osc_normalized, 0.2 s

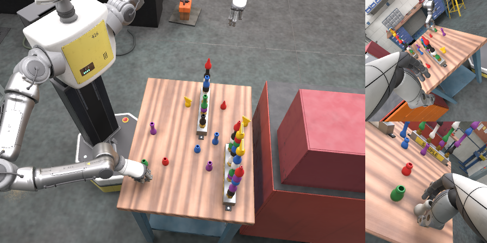R 541 -204 36, 0 0 -100, 87 48 0, 41, tips 14 22 134, 26 80 136, 7 79 135, -11 43 71. L 438 639 297, 0 0 -100, -37 93 0, 42, tips 14 -21 134, 26 -80 135, 6 -80 135, -11 -43 71. Base. Camera 987 -465 1196, -34 43 -83, 78 62 0

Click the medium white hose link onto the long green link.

[-0.001, 0.000, -0.068, -0.002, 0.007, 0.000, 0.39, 0.006, 0.025, 0.000, 0.000, -0.030, 0.000, 0.000, -0.025, 0.000, 0.000, 0.000, 0.000, 0.000, 0.000, 0.000, 0.000, 0.000, 0.000, 0.19, 0.000, 0.000, 0.000, 0.000, 0.000, 0.000, 0.000, 0.000, 0.000, 0.000, 0.000, 0.000, 0.000, 0.000, 0.000]
